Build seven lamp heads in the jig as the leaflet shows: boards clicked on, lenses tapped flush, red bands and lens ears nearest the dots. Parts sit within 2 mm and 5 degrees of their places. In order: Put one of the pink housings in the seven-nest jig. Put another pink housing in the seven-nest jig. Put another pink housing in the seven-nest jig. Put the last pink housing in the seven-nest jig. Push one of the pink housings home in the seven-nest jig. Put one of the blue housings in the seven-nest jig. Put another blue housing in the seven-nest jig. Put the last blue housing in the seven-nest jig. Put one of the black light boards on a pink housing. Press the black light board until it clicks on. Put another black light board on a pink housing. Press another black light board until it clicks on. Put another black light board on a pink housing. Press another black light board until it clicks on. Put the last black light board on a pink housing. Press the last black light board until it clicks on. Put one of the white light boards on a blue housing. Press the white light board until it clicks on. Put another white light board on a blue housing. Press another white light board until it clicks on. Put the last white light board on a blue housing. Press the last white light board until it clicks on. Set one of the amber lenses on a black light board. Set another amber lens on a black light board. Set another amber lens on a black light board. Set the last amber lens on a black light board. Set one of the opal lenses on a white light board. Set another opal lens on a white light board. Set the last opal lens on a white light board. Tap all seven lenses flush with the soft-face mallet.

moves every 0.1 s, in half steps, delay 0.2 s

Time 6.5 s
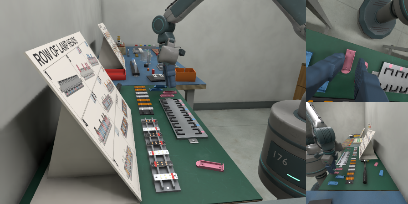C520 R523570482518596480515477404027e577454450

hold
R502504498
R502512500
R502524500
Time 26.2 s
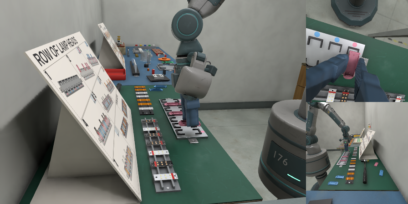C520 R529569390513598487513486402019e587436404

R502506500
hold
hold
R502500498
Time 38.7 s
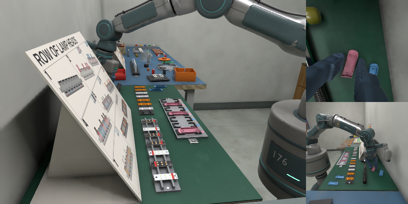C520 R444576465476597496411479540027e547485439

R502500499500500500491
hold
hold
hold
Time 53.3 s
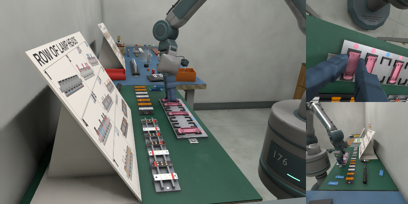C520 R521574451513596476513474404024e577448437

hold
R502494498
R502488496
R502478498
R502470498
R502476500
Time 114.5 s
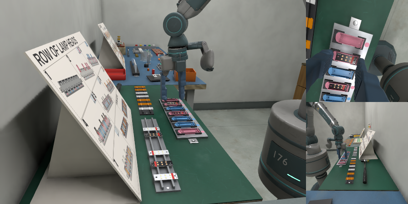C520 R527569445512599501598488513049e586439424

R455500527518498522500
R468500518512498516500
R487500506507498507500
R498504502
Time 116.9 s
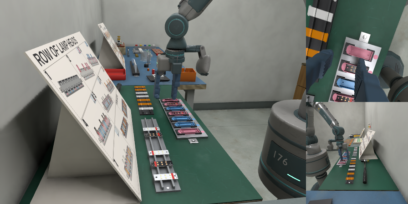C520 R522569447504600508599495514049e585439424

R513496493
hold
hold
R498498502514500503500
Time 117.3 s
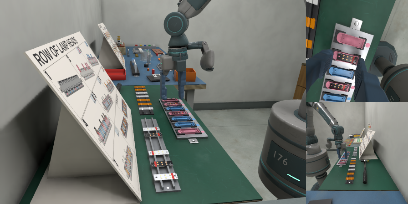C520 R527569445511599501598489514049e586439424

R489500505527500511500
R481500504542498518500
R475500505554496522500
R473500503554494522500
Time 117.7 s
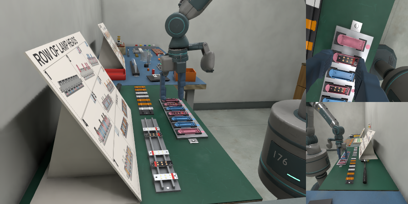C520 R525569446507599513599491513049e587437420

R477500503544494520500
R486502502530496514500
R494512501515498508500
R500520500
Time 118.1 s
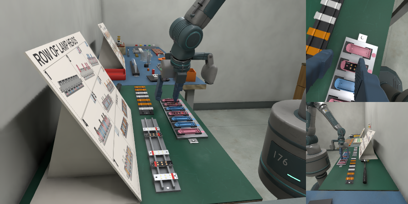C520 R520570447494590543599500515049e585438414

R504526501502500500500
R504522499
R504522499
R504512499
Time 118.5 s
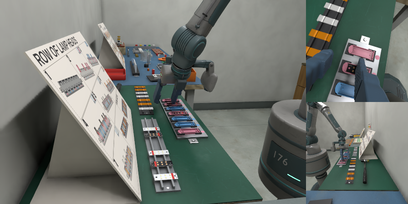C520 R519572447490586550599503516049e582440412

R504494499
R504484499
R504484501
R504490501
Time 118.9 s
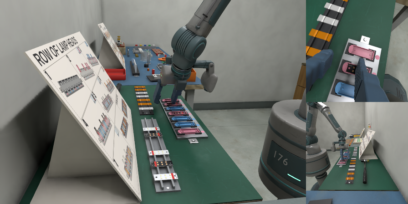C520 R519572447490586550599502516049e583439412

hold
hold
R502482498
R501470494498500500505
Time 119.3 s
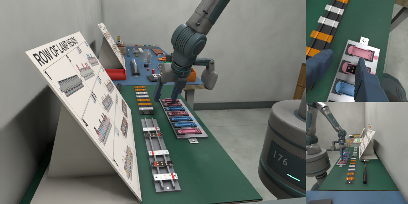C520 R519570447490586549599502516049e583439412

R498472475494500497500
R494486448491502494500
R486494413483504489500
R480496382474506486500
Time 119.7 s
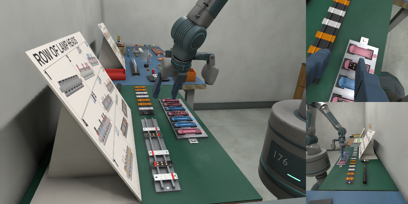C520 R519566444492588547599501516054e586437411

R477498365466506481500
R477500358461506477500
R477500356461504475500
R477498359462502478500
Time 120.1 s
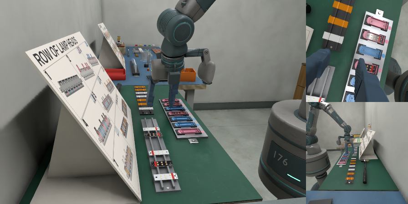C520 R514566416506596527599490512054e581440404

R482500376468502483500
R485504400475502488500
R491512437485500493500
R496516470
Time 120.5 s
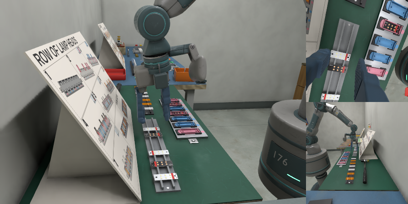C520 R510567391519598506597480513054e573446399

R501512492496500500500
hold
hold
hold
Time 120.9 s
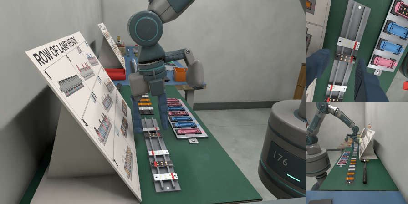C520 R509569387521598503597479514054e571448398

R504508500
R504518500500502500500
R502522500
R500520500
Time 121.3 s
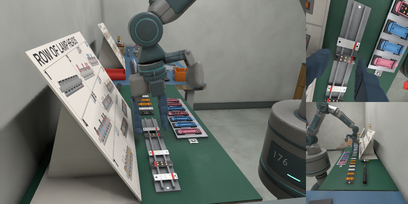C520 R509571387521598503597479514054e570449398

R502510500
hold
R502498500
R502498500500500500490
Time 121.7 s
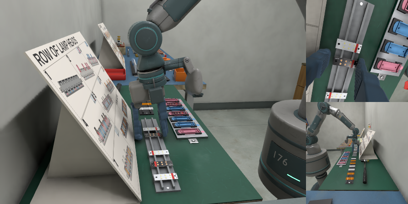C520 R509574387521598503597479513054e568450398

hold
hold
hold
hold
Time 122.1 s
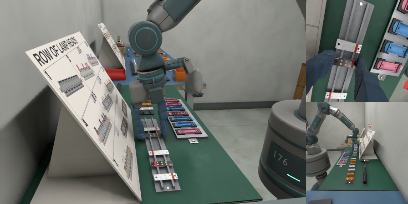C520 R509574387521598503597479513046e568450398

R502492498
R502486498
R502482500
R502484500
R502488500
hold
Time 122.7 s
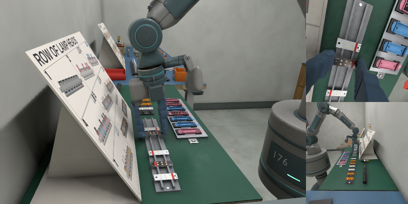C520 R509572387521598503597479514046e570449398

hold
hold
R502486500
R506474500
R522476505500500502500
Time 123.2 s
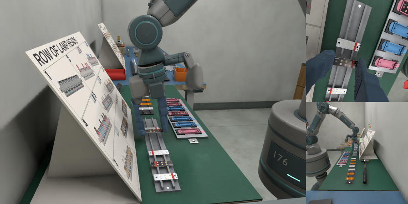C520 R509571387521598503597479514046e570449398

R547488511500500504500
R579496519500500508500
R605496524499500510500
R601496523499500510500
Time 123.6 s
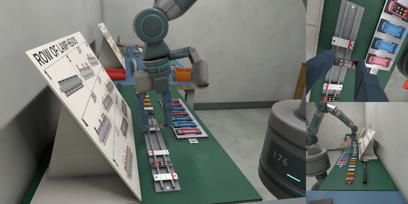C520 R513568388520598503597480514046e575445399

R579498518499500508500
R545508510
R520516504
R504522500
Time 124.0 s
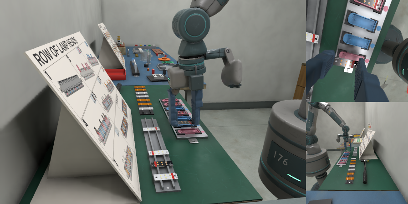C520 R532568393512599502598487514046e590435402

R502522500
hold
R502502500
hold
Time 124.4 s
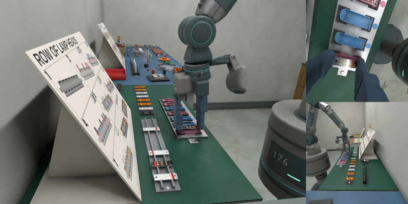C520 R535572393513599502598487514046e588436402

hold
R502498500500500502503
hold
R502496500
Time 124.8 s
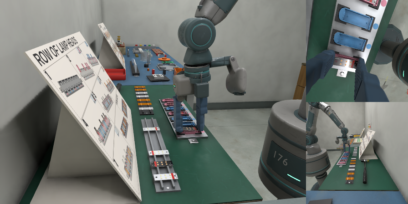C520 R534573393513599502598487514046e588436402

R502482500
R502470500
R502474498
hold
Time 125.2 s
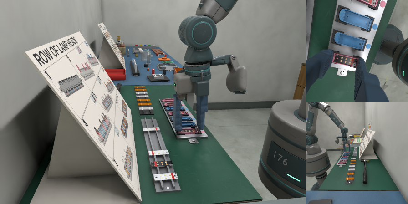C520 R534571393512599502598488514049e589436402

hold
hold
R496498504512500505500
R487500505527500511500
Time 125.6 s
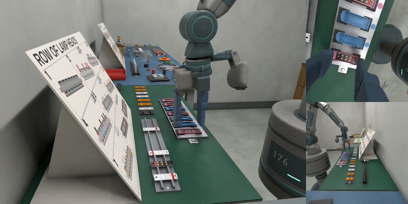C520 R534569393512599502598488514049e591435402

R477502506550496521500
R469502507564494527500
R469500504557494527500
R477500503540494519500
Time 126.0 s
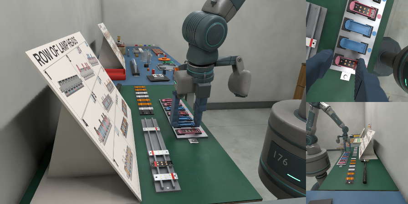C520 R531569394502596526599494513049e591435397

R489508505521496511500
R498518502
R502526502502500500500
R502524500
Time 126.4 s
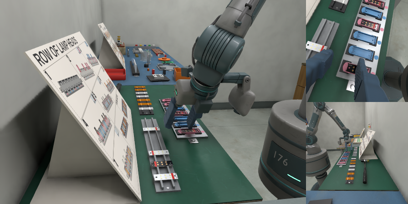C520 R526571395490587549599503516049e587439388

R502522500
R502518500
R502502500
R502486500
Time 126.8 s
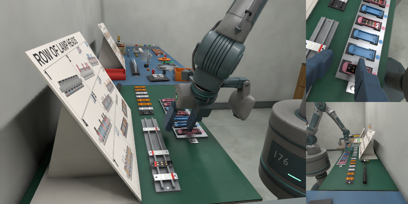C520 R527572395490586550599503516049e585441386

R502482500
R504486503
hold
hold
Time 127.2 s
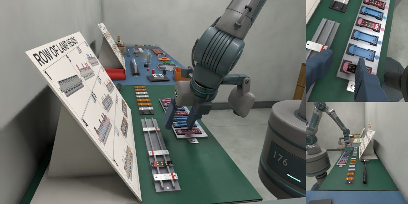C520 R526570395490587549599502516049e587440387

R502484500
R501472496500500500505
R495474481494500497500
R486486459485502492500
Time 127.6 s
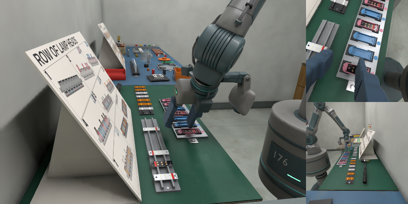C520 R527568395490587549599502516049e589438388

R475494425474506484500
R467498398463508478500
R461498377457506474500
R459498376453504472500
